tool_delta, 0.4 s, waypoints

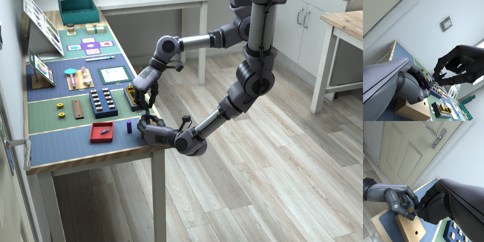R -118 730 1267, 0 100 0, -78 0 -63, 4, tips 15 36 124, 21 55 126, 5 55 125, -12 42 56, -28 40 51. L -117 779 1264, -34 0 94, 94 0 34, 10, tips 15 -35 124, 22 -59 126, 5 -59 125, -12 -43 55, -28 -40 51. Base. Camera 854, 0 53 85, 100 -1 0

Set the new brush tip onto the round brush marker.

R500499501500500473502t500499500i500501500m500501500r500499500l500499500 L499501500500500500490t503473488i499515495m500510495r500500500l500500500
